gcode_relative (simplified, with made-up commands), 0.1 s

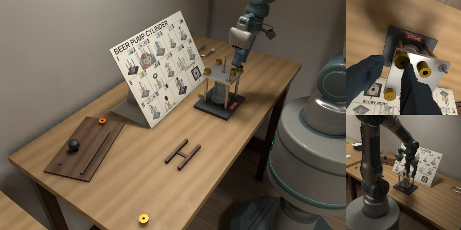R 362 44 175, 14 15 -98, -14 98 13, 32. Base. Camera -100 908 695, 52 -58 -62, -75 -66 0

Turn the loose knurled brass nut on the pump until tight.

G91 G1 X0.7 Y-0.2 Z-0.2
